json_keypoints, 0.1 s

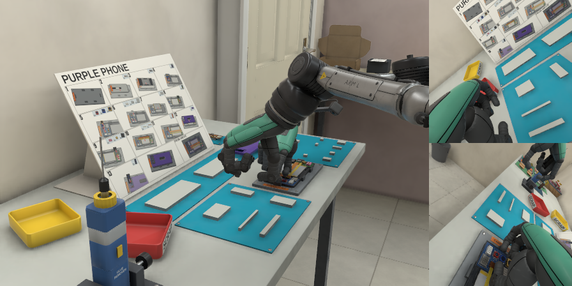R 535 55 864, 1 4 -100, 0 100 4, 11, tips 17 29 105, 17 66 108, 7 44 74, -9 40 66, -22 39 59. L 507 301 960, 0 0 -100, -100 -9 0, 17, tips 17 -24 107, 17 -69 108, 7 -43 74, -10 -41 66, -21 -39 60. Base. Camera 216 945 1263, 46 -83 -31, -87 -49 1
{"right": {"points": [533.6, 49.3, 983.4, 535.1, 39.1, 862.8, 534.9, 70.2, 864.2], "thumb": [17.3, 28.7, 104.8], "index": [17.3, 65.9, 108.3], "middle": [6.5, 43.7, 74.3], "ring": [-9.5, 40.3, 66.1], "little": [-21.7, 39.3, 59.3]}, "left": {"points": [507.0, 300.6, 1079.9, 488.5, 298.9, 959.9, 525.4, 302.2, 959.9], "thumb": [16.7, -24.2, 106.6], "index": [17.3, -69.2, 107.8], "middle": [6.6, -43.2, 74.3], "ring": [-10.0, -40.6, 65.8], "little": [-21.3, -39.2, 59.6]}, "base": [0.0, 0.0, 0.000]}

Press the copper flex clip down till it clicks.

{"right": {"points": [533.3, 48.7, 970.0, 534.5, 38.0, 849.5, 534.4, 69.9, 850.9], "thumb": [17.4, 28.1, 105.9], "index": [17.2, 65.7, 108.3], "middle": [6.5, 43.8, 74.4], "ring": [-9.4, 40.3, 66.3], "little": [-21.5, 39.2, 58.5]}, "left": {"points": [507.4, 300.7, 1079.6, 488.8, 299.1, 959.6, 525.9, 302.4, 959.6], "thumb": [16.6, -24.0, 106.6], "index": [17.3, -69.3, 107.8], "middle": [6.6, -43.1, 74.3], "ring": [-10.2, -40.7, 65.0], "little": [-20.6, -39.2, 59.1]}, "base": [0.0, -0.1, 0.000]}
